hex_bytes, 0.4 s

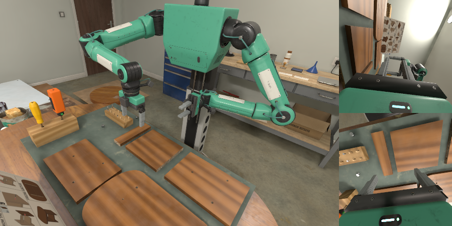R -134 435 645, 0 100 1, 76 1 -65, 106. L 82 421 697, -65 0 -76, 1 -100 0, 36. Base. Camera 772, 3 53 85, 100 -6 0

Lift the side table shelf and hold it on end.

5F4AF4A9A7FA80780112A6C7594740800800800ACC800800800
